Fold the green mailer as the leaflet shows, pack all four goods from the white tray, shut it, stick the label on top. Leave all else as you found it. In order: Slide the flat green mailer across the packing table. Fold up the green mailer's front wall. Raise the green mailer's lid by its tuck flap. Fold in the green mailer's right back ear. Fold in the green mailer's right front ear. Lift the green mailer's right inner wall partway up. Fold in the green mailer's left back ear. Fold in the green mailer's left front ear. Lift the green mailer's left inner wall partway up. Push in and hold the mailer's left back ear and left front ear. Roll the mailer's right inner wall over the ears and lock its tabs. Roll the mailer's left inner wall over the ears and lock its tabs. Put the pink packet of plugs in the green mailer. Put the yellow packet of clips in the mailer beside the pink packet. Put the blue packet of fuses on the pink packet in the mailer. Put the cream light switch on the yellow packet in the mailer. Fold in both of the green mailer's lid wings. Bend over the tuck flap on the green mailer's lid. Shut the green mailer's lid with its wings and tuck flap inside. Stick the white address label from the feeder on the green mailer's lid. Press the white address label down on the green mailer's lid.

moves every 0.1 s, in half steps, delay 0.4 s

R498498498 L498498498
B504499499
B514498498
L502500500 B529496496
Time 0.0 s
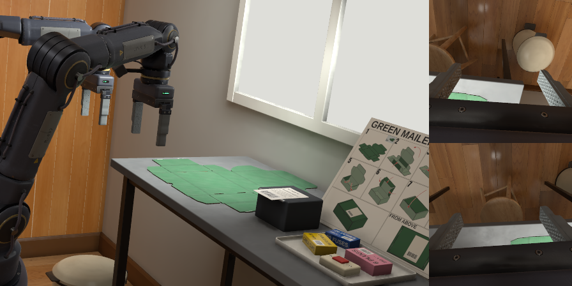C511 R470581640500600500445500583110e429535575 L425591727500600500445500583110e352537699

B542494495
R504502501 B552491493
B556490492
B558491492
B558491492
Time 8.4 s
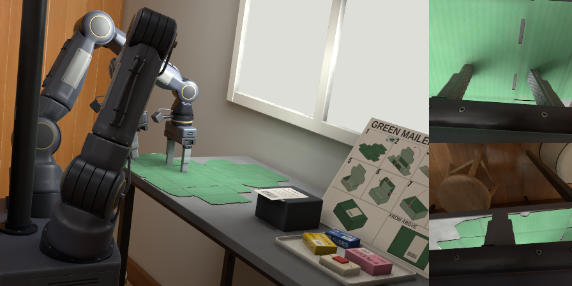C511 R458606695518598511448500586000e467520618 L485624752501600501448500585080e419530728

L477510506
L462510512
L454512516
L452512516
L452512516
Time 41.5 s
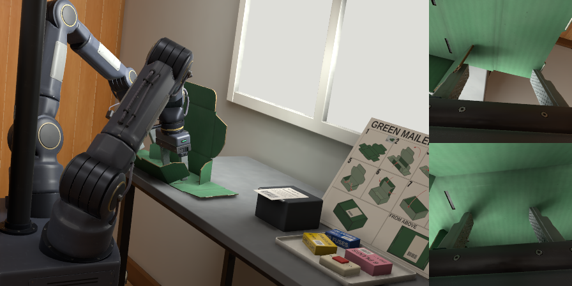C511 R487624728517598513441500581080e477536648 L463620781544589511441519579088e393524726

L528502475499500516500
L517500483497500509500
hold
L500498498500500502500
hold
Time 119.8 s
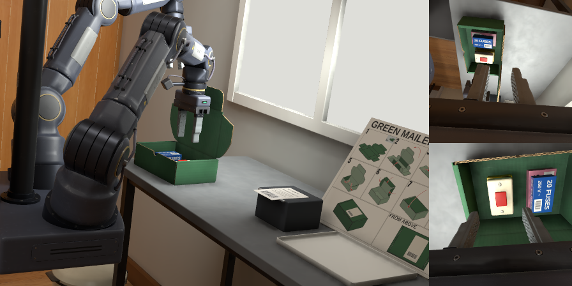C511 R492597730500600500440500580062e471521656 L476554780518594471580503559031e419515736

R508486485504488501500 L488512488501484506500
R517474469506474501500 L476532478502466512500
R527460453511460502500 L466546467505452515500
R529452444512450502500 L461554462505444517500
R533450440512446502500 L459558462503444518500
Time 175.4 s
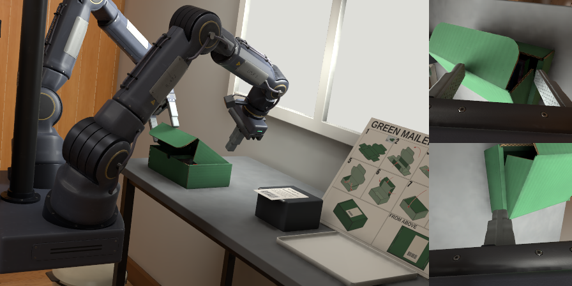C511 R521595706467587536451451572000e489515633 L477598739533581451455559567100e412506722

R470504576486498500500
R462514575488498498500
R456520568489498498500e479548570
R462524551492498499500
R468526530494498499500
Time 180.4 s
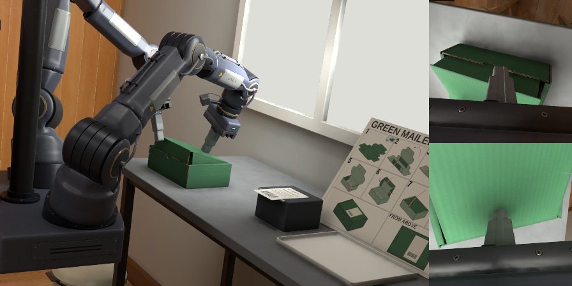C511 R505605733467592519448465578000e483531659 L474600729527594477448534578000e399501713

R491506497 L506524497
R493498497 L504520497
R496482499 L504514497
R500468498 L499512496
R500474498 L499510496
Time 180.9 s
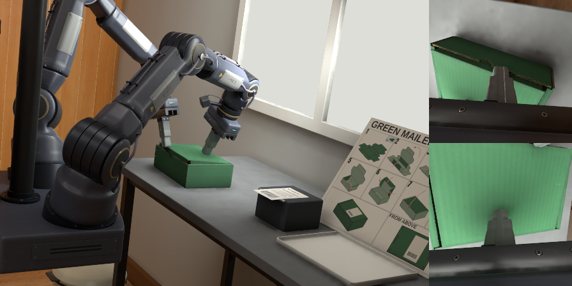C511 R506607733468593519448466578000e483531659 L478606732525594476448533578000e409502714

hold
hold
hold
hold
R500472498 L500484498500502500500
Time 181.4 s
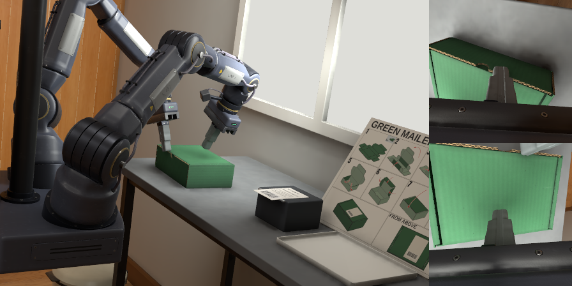C511 R505602733467593519448466578000e483530658 L479608732526594477448534579000e411503715

R503446491500496498536 L502462502502508500512
R506430465496486490500 L512446512507524495500
R514434435493476481500 L520446523513540492500
R524456411490466473500 L523462529514548490500
R531480392487456468500 L523474531516552489500
R532496387485454468500 L523482531516552489500
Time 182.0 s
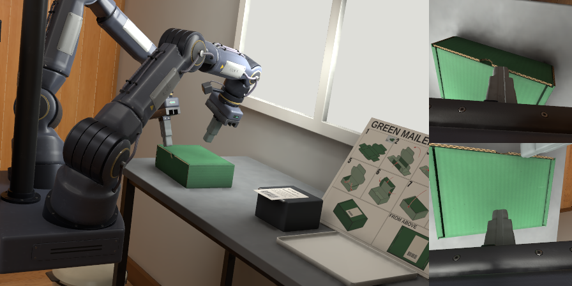C511 R506595732468593517446467577000e482529657 L479603733526594477452533581000e409502715

R534498385484454466500e463448445 L526482532516552489500
R534498387486454466500e460450442 L526482532516552489500
R536498385486452466500 L526482532516552489500
R536498385484452464500 L526482532516554489500
R534496387484454464500 L526482532516552489500e526514512
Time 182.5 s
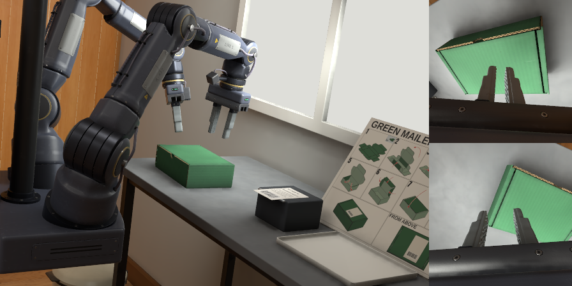C511 R513587706491600499416493554036e475515645 L486595742524595478498523597012e411504717

R535494391484454464500 L526482532516552489500
R535494393484454466500 L525482530516552489500
R535494391484454466500 L526484532516552489500
R535496393486454466500 L526484532516552489500
R535502395486454466500 L523484531514550490500
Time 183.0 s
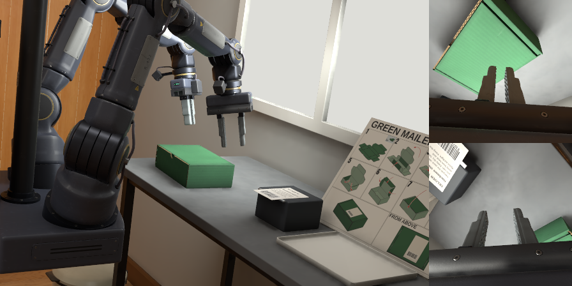C511 R523587676526596490405527513036e466502625 L493590751523595481546507588012e417507721

R535516405487458468500 L521484529513544490500
R533548442490470475500 L513490518509526492500
R531576477494484487500 L503496506504510497500
R524580498495492495500e510498608
R515560506498498498500
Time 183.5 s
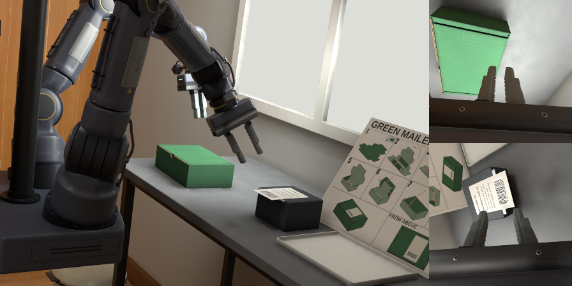C511 R533587648558581497422554468036e461498596 L500586760524596483582490556012e423511726

R507532505
R502510500
hold
hold
R505506503
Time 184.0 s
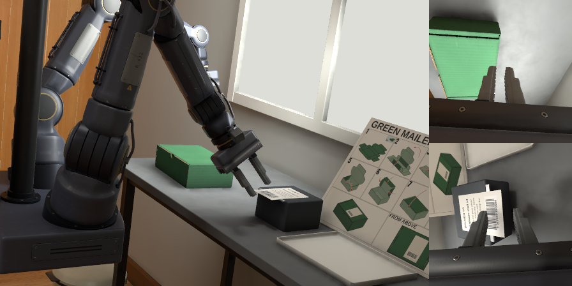C511 R539604644565576500431559457036e463499608 L501585762524596484586487549012e424512728

R510512509
R514512510
R516508512
R516502510
R516494510
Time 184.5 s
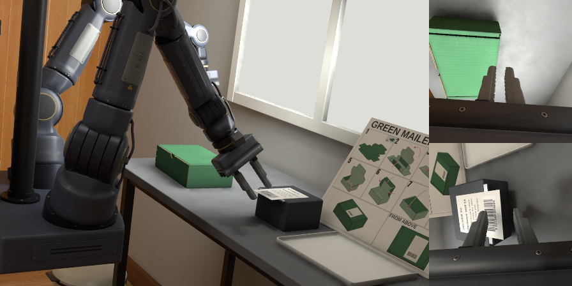C511 R540605644565576500431559457036e464499612 L501585761524596484586487549012e424512728

R509484507
R502476500
R500472498
R500476498
R498486500
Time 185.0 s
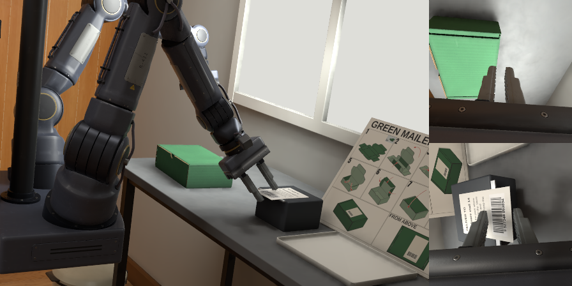C511 R544606647565576500431559457036e466501618 L501585762524596484586487549012e424512728

R498494498
hold
R500498498500500500464
hold
hold
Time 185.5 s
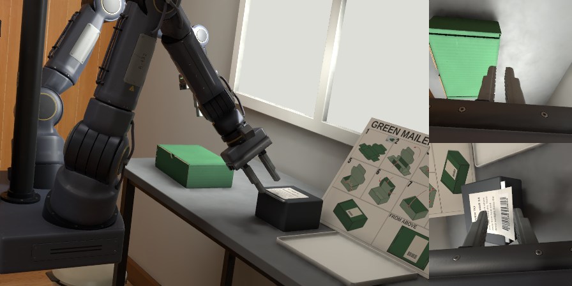C511 R545601647565576500431559457036e466500611 L501585761524596484586487549012e424512728

hold
hold
hold
hold
hold
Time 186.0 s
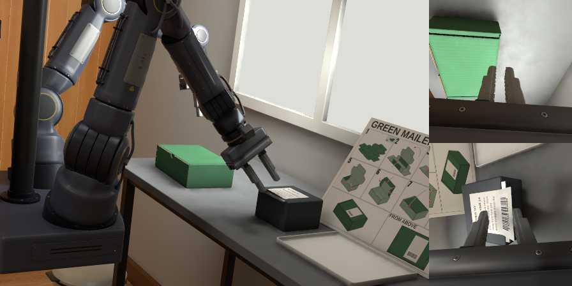C511 R545601647565576500431559457027e466500611 L501585762524596484586487549012e424512728

R498500498
hold
hold
hold
hold
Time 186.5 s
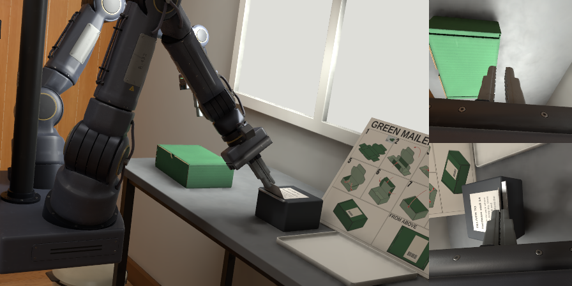C511 R545601647565576500431559457000e466500611 L501585762524596484586487549012e424512728

hold
R498496498
R493480495
R489458494
R489432492
R493416495
R497414496
R498424498
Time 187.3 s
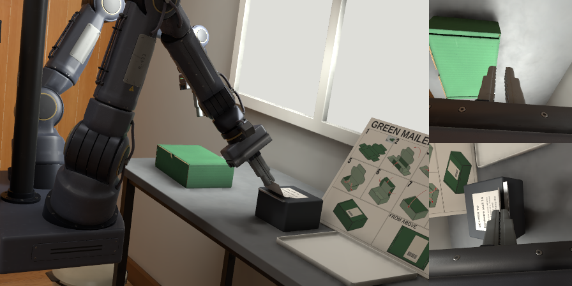C511 R544598647565576500431559457000e465499609 L501585762524596484586487549012e424512728

R498454498
hold
R500498500
hold
R496500503
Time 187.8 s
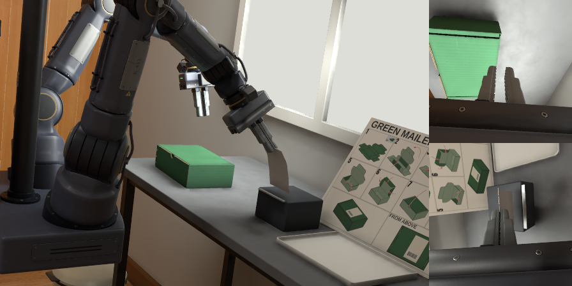C511 R543578646565576500431559457000e462499590 L501585761524596484586487549012e424512728

R486500525502500498500
R472500551503502495500
R459502572503502493500
R451504583503502493500e483492572
R448504590505502493500
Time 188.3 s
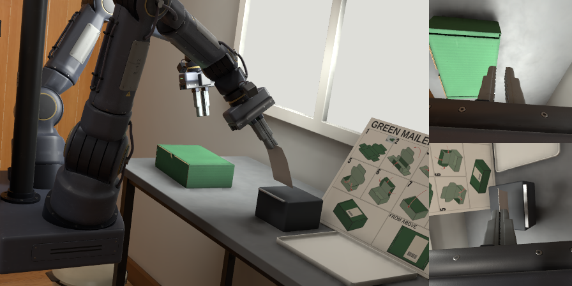C511 R542577647565576500431559457000e462499589 L501585761524596484586487549012e424512728

R447504594505502493500
R448504590505502493500
R446504592505502493500
R450504589505502493500
R448504592505502493500
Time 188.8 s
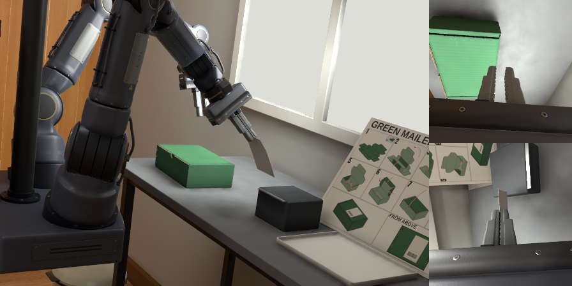C511 R531578669569572502434564461000e459498605 L501585762524596484586487549012e424512728

R448504590503502493500
R450504589503502493500
R449504594505502493500e462534577
R448502592505502493500
R451502583505502493500
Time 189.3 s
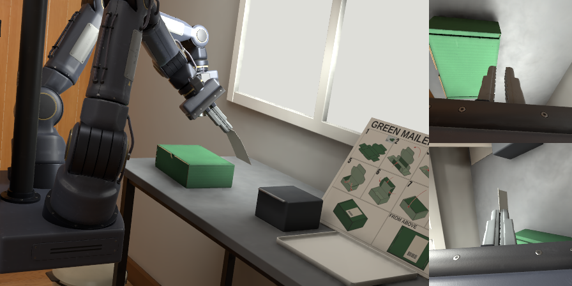C511 R517580694574567502438570465000e452501626 L501585762524596484586487549012e424512728

R454504580505502493500
R464502565
R472500549504500497500
R486500525502500498500
R495500505
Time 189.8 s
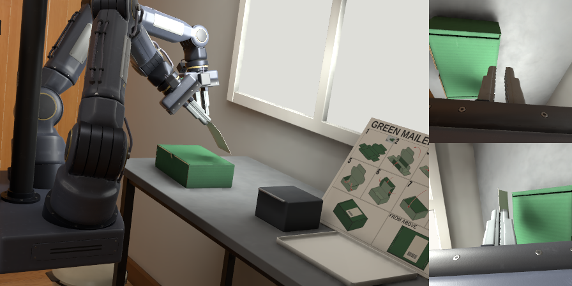C511 R503581719578562503442575469000e443510646 L501585762524596484586487549012e424512728

hold
hold
R500498498
hold
R499508496 L502502489502500500500
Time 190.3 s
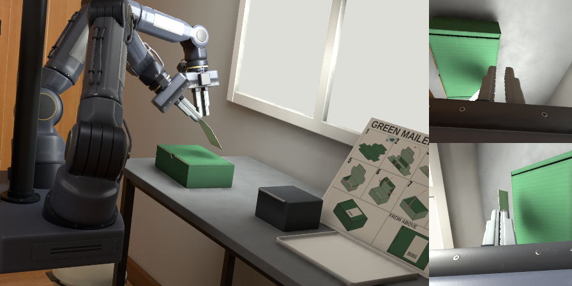C511 R498582728580560503443577470000e440516655 L501585762524596484586487549012e424512728

R497524496 L510506476504500499500
R495536495 L518510461506498497500
R490542491 L522514450508498497500
R488542490 L527518441510498496500
R486542490 L531522430509498494500
R484542490 L533526428509498494500
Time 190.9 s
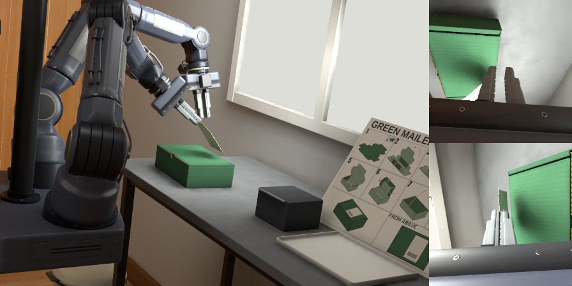C511 R498585728580560503443577470000e439516655 L503586759525596485586485549012e424512727

R482540489 L530532434509498494500e519492466
R484538488 L523540445510498496500
R486532490 L515548465
R489522494 L506548485502500498500
R493510495 L501540494
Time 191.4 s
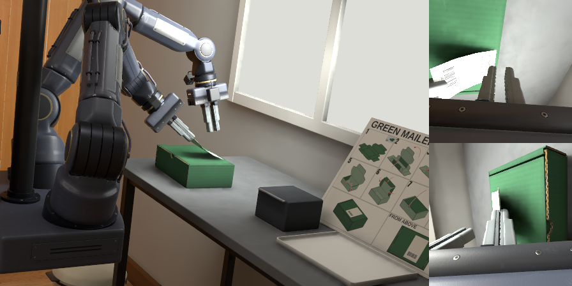C511 R495597726580560503443577470000e436519658 L511593742529595494584478549012e425509720

L499528496
L499518496
L500512498
L498508498
hold
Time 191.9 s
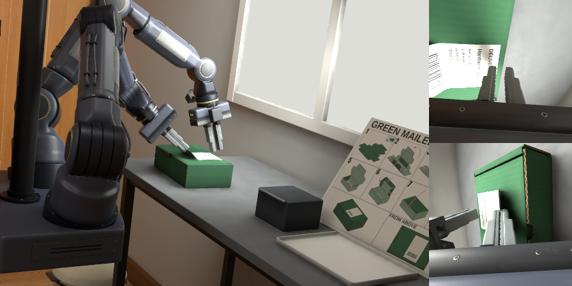C511 R492604724580560503443577470000e434522660 L514605736531595497584474549012e430510717

L500506498
hold
hold
R500498498502500500515
hold
R500498498500500500500
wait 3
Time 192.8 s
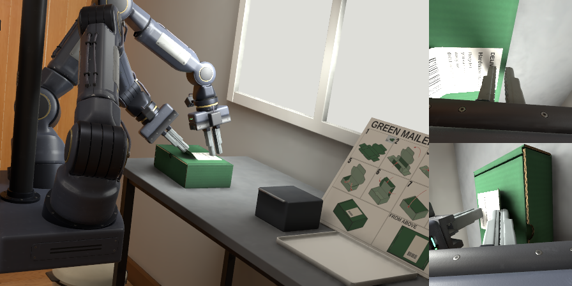C511 R492604724580560503443577470000e434522660 L514607736531595497583474549012e431510717

hold
hold
R497498494
R494498489
R492498477
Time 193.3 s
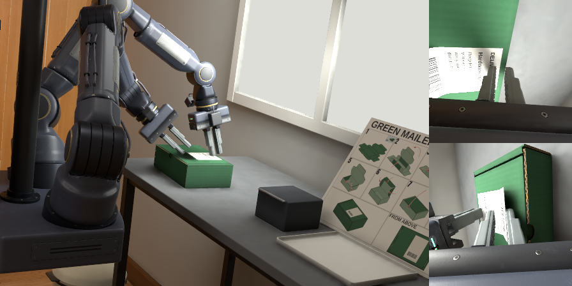C511 R492604724580560503443577470016e434522660 L514607736531595497583474549012e432510717

R492496463
R496494450
R504488439
R514478425505508503500
R524466415510520511500
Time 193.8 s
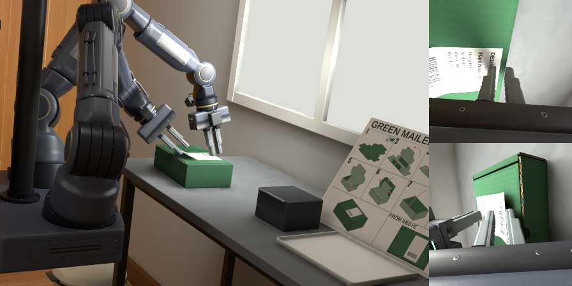C511 R491603721580561503443577470016e433520659 L514607736531595497583474549012e432511717

R532458412513530518500 L498502498501500506500
R536454413516538524500 L495494495503502516500
R536454423522542525500 L489490492506502523500
R532460434526542524500 L482492489507502529500
R526468451528542522525 L482500489507502529500
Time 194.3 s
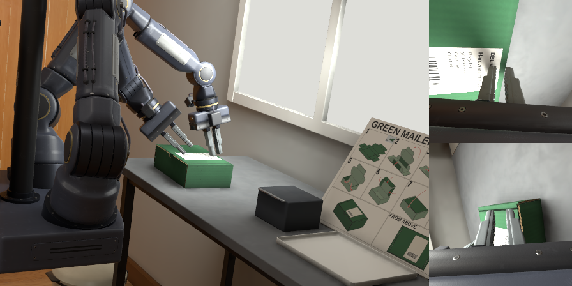C511 R494598702576565499437575480016e434511646 L514607736531595497584475549012e432511717

R523474466532542521500 L487506492504502526500
R521480478534540519500 L493510495503500516500
R518482485534538519500 L497512496
R516484487534540519500 L498510498
R517486491535540517500e514496471 L498508498
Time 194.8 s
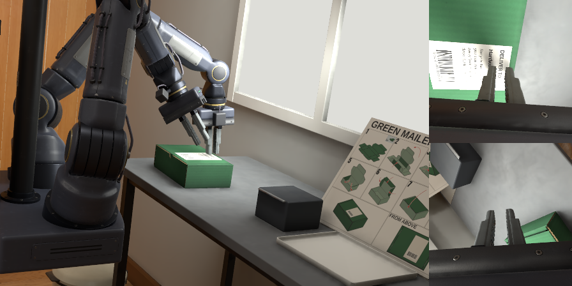C511 R503588685558581491422558523016e447501627 L510606734508600501588493546012e438512713

R515486495535538515500
R515484495535538517500
R517486495533538517500 L498502498
R517486495535538517500 L496494499
R512488496527530514500 L485488492
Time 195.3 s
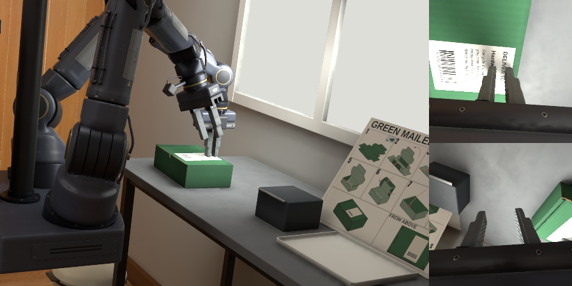C511 R508583682541591501431530566041e454498617 L510608733503600502588496547012e441514712

R504492497513514506500 L466486481
L458492479
L463504482
L476512488
L489512494
